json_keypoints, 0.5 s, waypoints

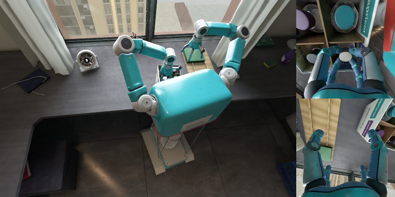R 340 -202 1077, 0 -1 -100, 70 72 -1, 126, tips 0 -71 123, 71 0 123, 0 71 123, -71 0 123. L 264 26 983, -3 2 -100, -89 -45 2, 27, tips 0 20 123, 20 0 123, 0 -20 123, -20 0 123. Base. Camera -351 424 1930, 46 -21 -87, -35 -94 4
{"right": {"points": [339.7, -200.7, 1197.4, 288.6, -254.0, 1077.9, 390.7, -149.5, 1076.9], "thumb": [0.0, -70.8, 122.9], "index": [71.0, 0.0, 123.1], "middle": [0.0, 71.1, 123.3], "ring": [-70.8, 0.0, 122.8]}, "left": {"points": [267.9, 23.1, 1102.9, 243.3, 15.1, 983.4, 284.8, 36.2, 982.5], "thumb": [0.0, 20.0, 123.2], "index": [19.5, 0.0, 123.2], "middle": [0.0, -20.0, 123.3], "ring": [-19.8, 0.0, 123.3]}, "base": [0.0, 0.0, 0.000]}

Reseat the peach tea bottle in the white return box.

{"right": {"index": [71.7, 0.0, 122.5], "middle": [0.0, 71.2, 123.3], "ring": [-70.9, 0.0, 122.8]}, "left": {"points": [267.8, 23.0, 1100.6, 239.2, 12.9, 981.3, 288.6, 38.0, 980.2], "thumb": [0.0, 25.3, 123.1], "index": [24.3, 0.0, 122.6], "middle": [0.0, -24.9, 122.7], "ring": [-24.9, 0.0, 122.8]}}
